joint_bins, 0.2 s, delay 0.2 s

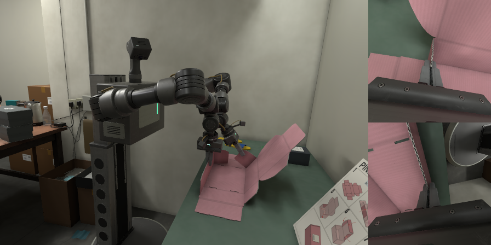R joints 107 7 -112 107 -57 10 98, 456 -18 74, -2 15 -99, -100 -5 1, 3. L joints 106 16 -118 112 -67 -30 6, 594 142 86, 60 3 -80, 4 -100 -1, 3. Torso joints 656. Base. Camera 663 -970 493, -33 92 -23, 94 34 3

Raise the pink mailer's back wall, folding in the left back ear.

128 128 128 127 128 128 127 2 125 124 123 133 125 116 139 1 128 128 128 128
